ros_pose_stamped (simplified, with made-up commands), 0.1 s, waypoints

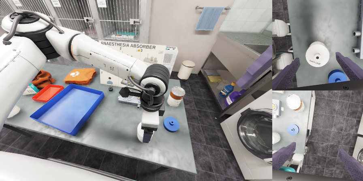R 404 -308 335, 0 0 -100, 0 -100 0, 128. L 324 8 108, 0 0 -100, 100 9 0, 107. Base. Camera 149 17 503, 69 15 -71, 21 -98 0
right_pose: {position: {x: 0.4041, y: -0.3078, z: 0.3351}, orientation: {x: 1.000, y: 0.000, z: 0.000, w: 0.000}}
right_gripper: {position: 0.1280}
left_pose: {position: {x: 0.3244, y: 0.0081, z: 0.1081}, orientation: {x: 0.674, y: 0.739, z: 0.001, w: 0.000}}
left_gripper: {position: 0.1069}
base: {forward: 0.0000, left: 0.0000, turn_left: 0.000}

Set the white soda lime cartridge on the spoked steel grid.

right_pose: {position: {x: 0.4049, y: -0.3071, z: 0.3349}, orientation: {x: 1.000, y: 0.000, z: 0.000, w: 0.000}}
left_pose: {position: {x: 0.3242, y: 0.0082, z: 0.0711}, orientation: {x: 0.681, y: 0.733, z: -0.005, w: 0.001}}
